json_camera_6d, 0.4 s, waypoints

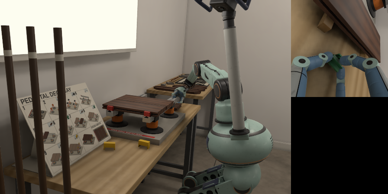R 198 40 2010, -62 66 -43, -78 -54 31, 20, tips 0 -24 146, 8 5 141, -17 13 146. Base. Camera 499, 5 -97 -22
{"arm": {"position": [0.198, 0.040, 2.010], "rotation": [0.024, -0.532, -0.846, -0.784, -0.535, 0.315], "gripper": 0.020, "thumb": [0.000, -0.024, 0.146], "index": [0.008, 0.005, 0.141], "middle": [-0.017, 0.013, 0.146]}, "base": [0.000, 0.000, 0.000]}

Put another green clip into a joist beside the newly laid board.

{"arm": {"position": [0.199, 0.027, 2.011], "rotation": [-0.105, -0.363, -0.926, -0.859, -0.436, 0.268], "gripper": 0.006, "thumb": [0.000, -0.013, 0.142], "index": [0.008, 0.004, 0.141], "middle": [-0.010, 0.000, 0.141]}, "base": [0.000, 0.000, 0.000]}
